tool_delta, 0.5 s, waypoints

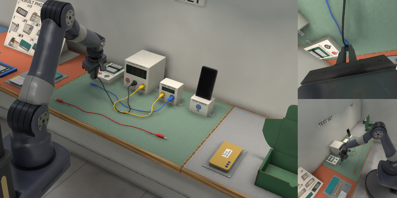R -206 838 1607, -8 93 36, -65 22 -72, 11. Base. Camera 910, 4 51 86, 100 -7 0

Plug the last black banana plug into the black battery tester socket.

R493487482505525466489 B500500500
